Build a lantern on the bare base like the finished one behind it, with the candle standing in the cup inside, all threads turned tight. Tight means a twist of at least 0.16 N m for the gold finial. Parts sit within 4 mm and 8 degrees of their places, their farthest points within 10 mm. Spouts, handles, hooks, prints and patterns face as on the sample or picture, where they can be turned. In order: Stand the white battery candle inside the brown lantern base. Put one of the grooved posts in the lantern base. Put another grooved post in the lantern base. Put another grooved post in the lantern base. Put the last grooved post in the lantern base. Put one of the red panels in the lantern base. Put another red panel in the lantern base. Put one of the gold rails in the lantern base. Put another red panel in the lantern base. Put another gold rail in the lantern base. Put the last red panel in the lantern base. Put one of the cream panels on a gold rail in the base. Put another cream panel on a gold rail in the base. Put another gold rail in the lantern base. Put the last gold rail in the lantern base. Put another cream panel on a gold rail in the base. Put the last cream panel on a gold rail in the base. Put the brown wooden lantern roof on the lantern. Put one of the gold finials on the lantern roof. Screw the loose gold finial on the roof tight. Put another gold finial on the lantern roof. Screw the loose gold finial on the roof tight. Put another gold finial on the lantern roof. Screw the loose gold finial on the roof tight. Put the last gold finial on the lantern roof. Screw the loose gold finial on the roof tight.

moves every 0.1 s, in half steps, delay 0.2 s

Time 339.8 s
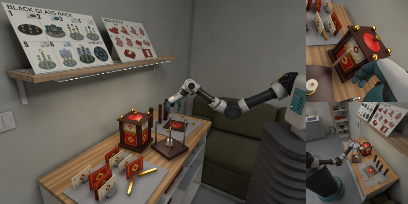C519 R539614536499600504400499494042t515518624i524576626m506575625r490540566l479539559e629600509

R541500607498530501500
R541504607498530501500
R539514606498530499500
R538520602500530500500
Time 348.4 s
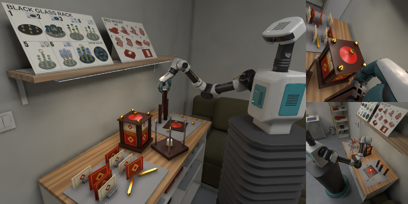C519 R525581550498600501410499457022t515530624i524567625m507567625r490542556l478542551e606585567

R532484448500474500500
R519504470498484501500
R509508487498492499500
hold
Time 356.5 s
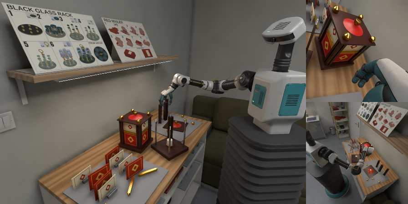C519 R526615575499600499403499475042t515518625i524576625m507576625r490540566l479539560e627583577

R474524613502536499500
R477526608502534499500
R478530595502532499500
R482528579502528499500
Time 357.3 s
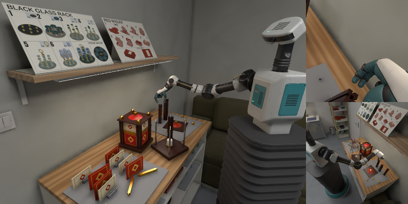C519 R517626613500600499401500516042t515518625i524576625m507576625r490540566l479539560e607587566

R503498497500500500500
hold
hold
hold
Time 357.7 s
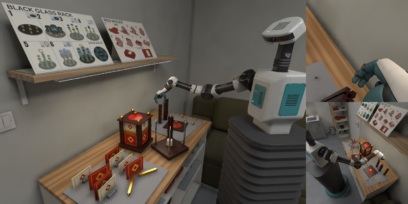C519 R517627614500600500402500517042t515518625i524576625m507576625r490540566l479539560e606588565

hold
hold
R505494495
hold
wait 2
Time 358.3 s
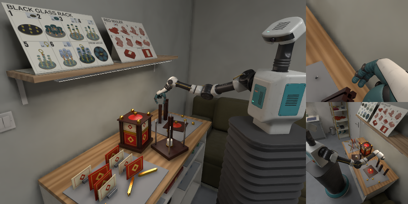C519 R517627614500600500402500517042t515518625i524576625m507576625r490540566l479539560e607588565

R504504499t500504500i500496500m500496500
R504512499t501508499m500497500r500500499l500500499
R503526497t500504500m500497500r499500500
R501534498t501508498i499496499m500497499r500500499
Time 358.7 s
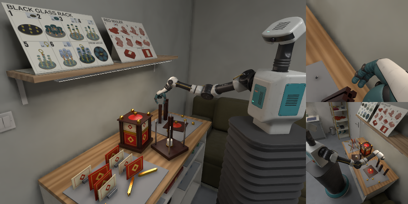C519 R518628614500600500402500517036t515521624i524573625m506573625r490540566l479539560e607588565

R503534497t500499500i500499500m500499500r500500501
R503522497t500503500i500495500m500495500
R503510497t499508501i500490501m500489501
Ri500488500m500489500
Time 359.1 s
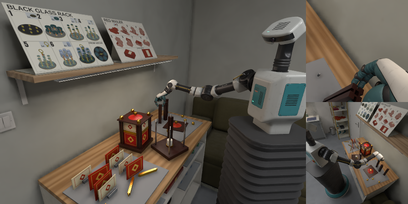C519 R517635614500600500402500517029t515525624i524570625m506570625r490540566l479539559e606590564

Rt500502499i500497499m500499499
Rt502514495i499497497m499497496r500500498l500500499
Rt503524491i498494496m499493495r500500497l500500497
Rt503525491i498490497m499490496r500500497l501500497
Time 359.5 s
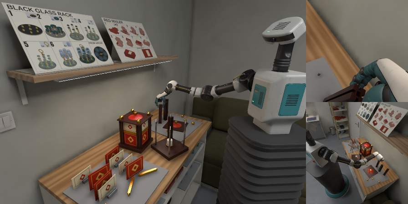C519 R517635614500600500402500517024t515527624i524565625m506566625r490540566l479539559e606590564

Rt503523492i498487496m500488496r500500497
R503494495r500500497l501501498
Rr500500497l500500498
R503494495r500500497l500500498
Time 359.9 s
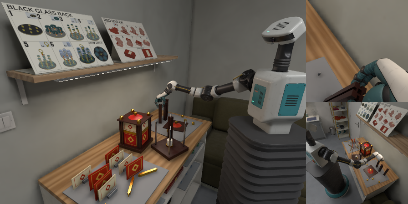C519 R517636614500600500402500517022t515529624i523566625m507566625r490540562l479540556e606590564

Rr500500497l500500498
hold
Rr500501498l500501498
hold
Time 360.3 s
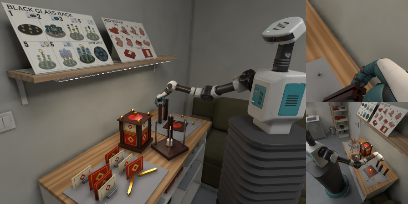C519 R517635614500600500402500517022t516529624i523566625m507566625r490540558l479540553e606590564

hold
R503484497r499501499l500501499
R505468497
R504442493500498500500
R507422488500496500500r500501499
R509398479500494500500
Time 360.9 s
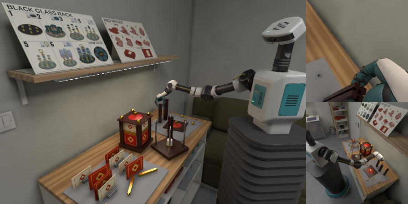C519 R517632614500600500402500517022t516529624i523566625m507566625r490541557l478541551e607589565

R513388470500490500500
R513380463500488500500
R514380461500488500500
R514382459500488500500
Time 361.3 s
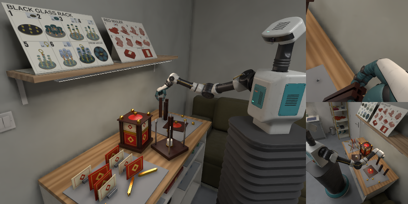C519 R518613610500600501401500512022t516529624i523566625m507566625r490542556l478542551e610584570

R514382459500488500500
R512384460500488500500
R512386460500488500500
R512398460500490500500
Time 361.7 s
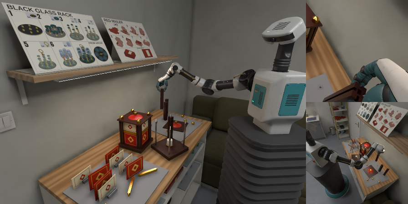C519 R521590602500600501400500504022t516529624i523566625m507566625r490542556l478542551e609577572

R513412463500492500500
R511440472500494500500
R507464480500496500500
R505486488
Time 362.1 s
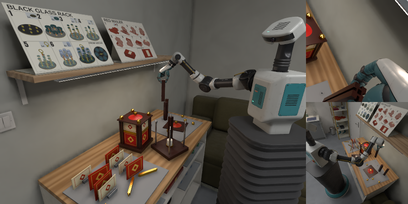C519 R522571595499600501400499498022t516529624i523566625m507566625r490542556l478542551e602572569

R503492495500498500500
hold
hold
hold
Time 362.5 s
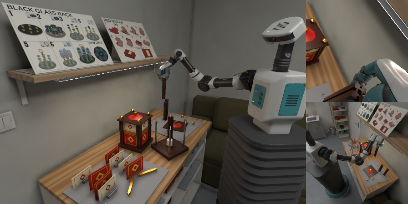C519 R523569594499600501400500496022t516529624i523566625m507566625r490542556l478542551e601572569

hold
hold
R503498497
hold
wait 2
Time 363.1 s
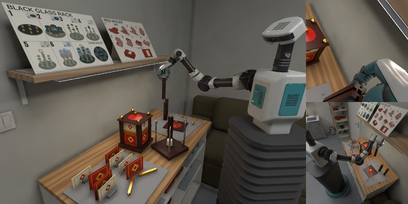C519 R523569594500600501400500496022t516529624i523566625m507566625r490542556l478542551e602572569

R501496498 B498501503
B492503512
Rt501523492r500501499 B484507525
B476510538
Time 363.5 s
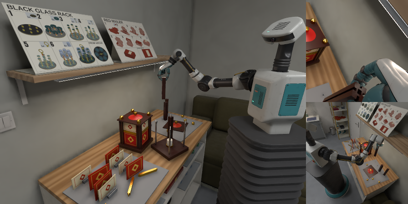C519 R521570592500600501400500494022t516529624i523566625m507566625r490542556l478542551e601572568

B467513550
B460515560
B456516567
R504498501 B453517573
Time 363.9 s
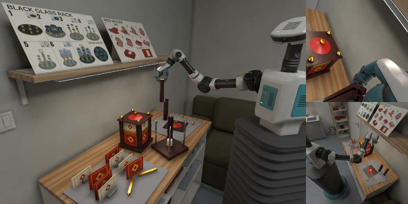C519 R518569567499600501402500480022t515529624i523566625m507566625r490543556l478542551e601572556

B451518575
B451518575
B453517573
B455516569
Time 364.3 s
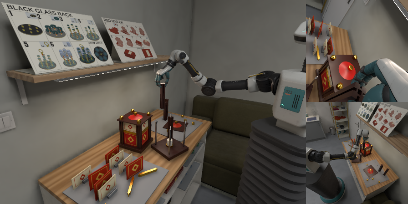C519 R519569530499600501409500459022t515529624i523566625m507566625r490543556l478542551e601572536

B459515563
B466513553
B473510543
B481507530
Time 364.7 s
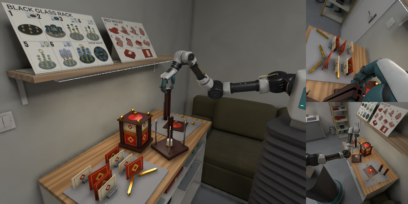C519 R526569499499600501418499442022t515529624i523566625m507566625r490543556l478542551e605572520

B490504516
hold
hold
hold
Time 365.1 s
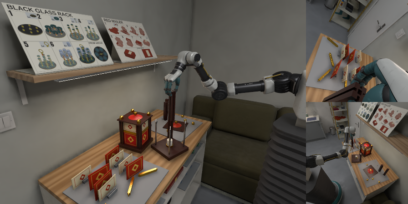C519 R529569490499600501422499438022t515529624i523566625m507566625r490543556l478542551e607572515

hold
hold
hold
Rt503523492i499488497m499488495
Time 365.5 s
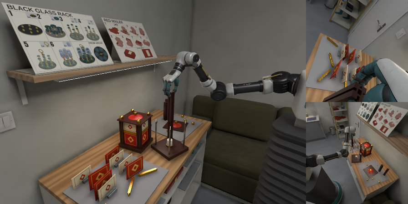C519 R528569489499600501422500438022t515529624i523566625m507566625r490543556l478542551e607572516

hold
hold
hold
hold
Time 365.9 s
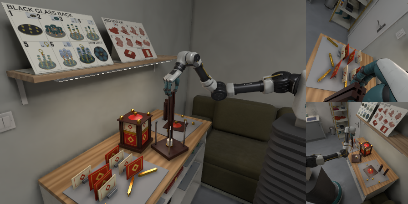C519 R529569489499600501422500438022t515529624i524566625m507566625r490543556l478542551e607572516

R503500497
R505506497
R505520495
R503530495
R503528495
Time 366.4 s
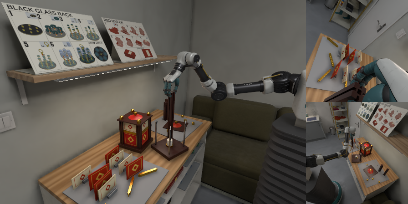C519 R528571489499600501422499438022t515529624i524566625m507566625r490543556l478542551e608573517

R503518497
R503508497
hold
hold
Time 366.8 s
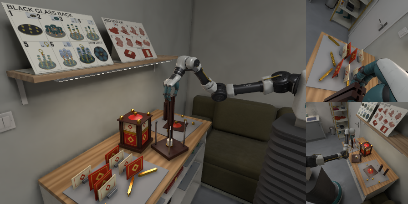C519 R528576488499600501422500438022t515529624i524566625m507566625r490543556l478542551e609575519

hold
R504502501498500501500
R504510501498502501500
R504514501498502501500
R504514499
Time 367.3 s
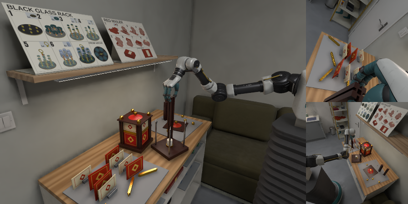C519 R528577488499600500422499438022t515529624i524566625m507566625r490543556l478542551e610575521

R504514499
R504514499
hold
R502506499
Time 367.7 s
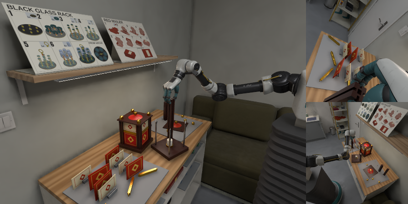C519 R528581488498600500421498438022t515529624i524566625m507566625r490543556l478542551e612576524

hold
hold
hold
R501516498t504529489i498485495m499485494
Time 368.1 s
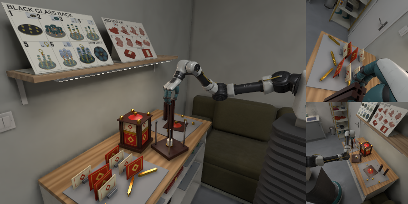C519 R529581488498600499421498438022t515529624i524566625m507566625r490543556l478542551e612576524

R501528498t504530488i498484495
R502542499
R502552499
R502558499
